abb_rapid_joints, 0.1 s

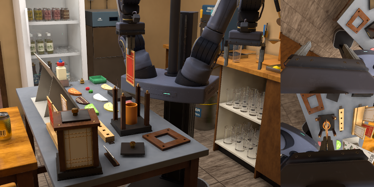R joints -52 22 -17 97 -10 74 -12, 373 -26 350, 0 0 -100, 78 -63 0, 2. L joints 3 -4 -22 102 -20 74 -20, 321 422 338, 0 0 -100, 0 -100 0, 110. Torso joints 581. Base. Camera 1488 630 584, -84 -46 -31, -48 88 1
T_ROB_R: MoveAbsJ [-51.8,22.1,-17.4,96.9,-10.4,73.9,-12.0], vmax, fine, tool0;
T_ROB_R: g_MoveTo 2.3;
T_ROB_L: MoveAbsJ [3.1,-3.5,-21.7,101.8,-20.3,73.7,-20.5], vmax, fine, tool0;
T_ROB_L: g_MoveTo 110.0;
Set_torso [581.0];
Set_base [0.0,0.0,0.0];

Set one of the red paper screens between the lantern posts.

T_ROB_R: MoveAbsJ [-56.5,21.0,-15.5,101.4,-10.0,72.4,-4.8], vmax, fine, tool0;
T_ROB_R: g_MoveTo 0.0;
